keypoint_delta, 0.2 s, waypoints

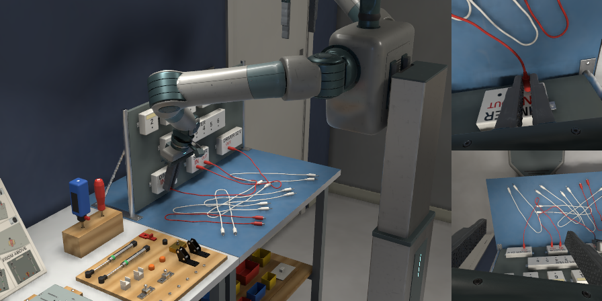R 242 442 2100, -1 100 1, -71 0 -71, 128. L -202 930 1933, -27 95 17, -55 -1 -84, 12. Base. Camera 1909, 0 38 92, 100 1 0

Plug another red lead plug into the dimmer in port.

R498500501501501500501501500 L487499508503498511491498492
